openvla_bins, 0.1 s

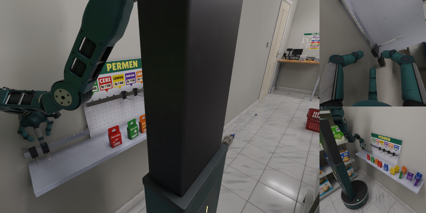R -534 141 688, -12 85 52, -29 47 -83, 53, tips 0 -34 152, 30 17 153, -30 17 153. Base. Camera 508, -3 -92 -38

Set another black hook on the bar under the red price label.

128 131 130 128 127 128 88 128 130 128 126 127 128 130 127 128 128 128 128
